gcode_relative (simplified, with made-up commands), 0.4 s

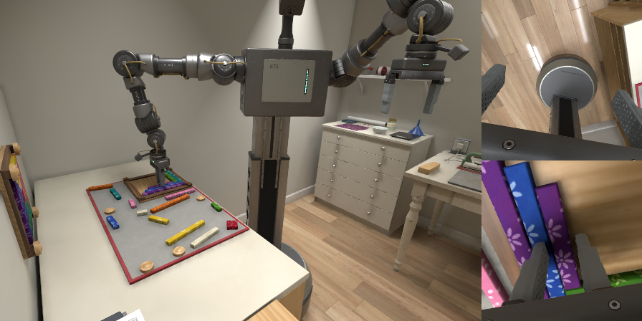R 91 -553 48, 0 0 -100, -85 -52 0, 30. L 589 183 469, 0 0 -100, 0 -100 0, 110. Base. Camera 1197 -325 562, -93 12 -35, 12 99 3

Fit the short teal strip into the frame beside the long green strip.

T1 G91 G1 X7.0 Y-30.7 Z30.4 A0.0 B0.0 C-14.5 S29.5
